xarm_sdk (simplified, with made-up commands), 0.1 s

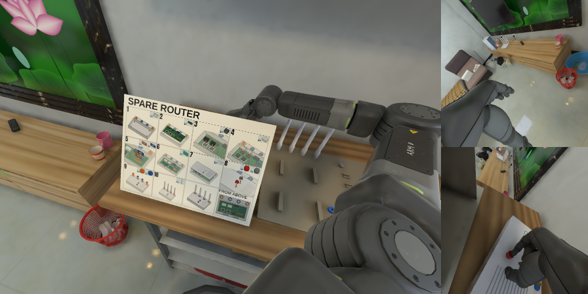R 468 -428 75, 1 0 -100, 97 23 1, 13, tips 15 27 124, 15 66 125, 6 44 70, -10 41 64, -22 40 57. L 296 418 327, 0 0 -100, -98 -17 0, 96, tips 15 12 123, 21 -106 124, 4 -106 125, -13 -107 122, -28 -104 102. Base. Head -39 40. Camera 111 -54 531, 52 -48 -71, -63 -77 7
right.set_servo_cartesian([468.3, -428.0, 75.0, 179.5, -0.1, 103.5])
right.set_gripper_position(115)
right.move_thumb(14.9, 27.2, 124.3)
right.move_index(15.4, 66.4, 125.1)
right.move_middle(6.4, 43.8, 70.2)
right.move_ring(-9.7, 40.8, 63.5)
right.move_little(-21.9, 39.9, 57.0)
left.set_servo_cartesian([296.2, 417.5, 327.3, -179.9, -0.1, -80.0])
left.set_gripper_position(850)
left.move_thumb(15.1, 12.0, 123.1)
left.move_index(21.1, -105.7, 124.2)
left.move_middle(4.0, -106.2, 125.3)
left.move_ring(-12.5, -106.9, 121.5)
left.move_little(-28.1, -104.4, 102.2)
base.move(0.0, 0.0, 0.0)
head.move(-39.3, 40.1)

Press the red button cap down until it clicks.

right.set_servo_cartesian([468.3, -427.2, 64.9, 179.6, -0.1, 103.5])
right.set_gripper_position(113)
right.move_thumb(14.7, 27.3, 124.3)
right.move_index(15.4, 66.3, 124.9)
right.move_middle(6.4, 44.1, 71.4)
right.move_ring(-9.7, 40.2, 64.9)
right.move_little(-20.9, 38.9, 60.0)
left.set_servo_cartesian([296.0, 417.8, 327.2, -179.9, -0.1, -80.0])
